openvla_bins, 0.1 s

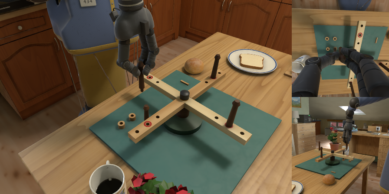R -19 -83 642, 9 75 66, 73 -50 47, 1, tips 0 -13 176, 15 10 178, -15 10 178. Camera 577, -2 -76 -65

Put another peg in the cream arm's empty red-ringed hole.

132 115 139 128 128 128 0 128 128 128 128 128 128 128 128 128
